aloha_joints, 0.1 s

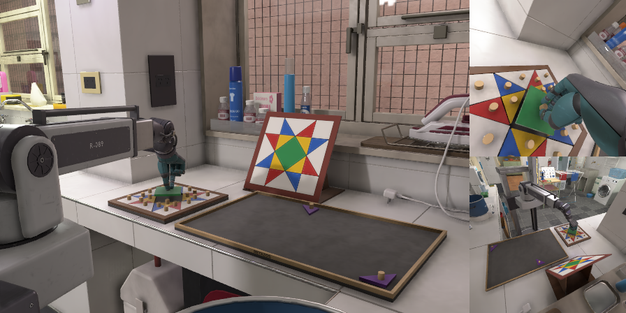R joints -8 86 79 9 -50 -16, 701 129 925, 0 0 -100, 94 34 0, 5, tips 15 39 122, 23 62 122, 6 56 123, -8 30 70, -17 31 63. Torso joints 666. Base. Camera -388 -659 1307, 87 44 -21, 44 -90 -3
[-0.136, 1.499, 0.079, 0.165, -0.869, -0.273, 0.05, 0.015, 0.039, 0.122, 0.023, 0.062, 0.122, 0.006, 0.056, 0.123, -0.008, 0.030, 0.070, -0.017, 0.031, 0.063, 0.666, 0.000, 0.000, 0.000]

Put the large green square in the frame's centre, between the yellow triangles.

[-0.136, 1.494, 0.079, 0.166, -0.864, -0.275, 0.00, 0.015, 0.043, 0.120, 0.023, 0.059, 0.122, 0.006, 0.054, 0.122, -0.008, 0.030, 0.069, -0.017, 0.031, 0.064, 0.665, 0.000, 0.000, 0.000]
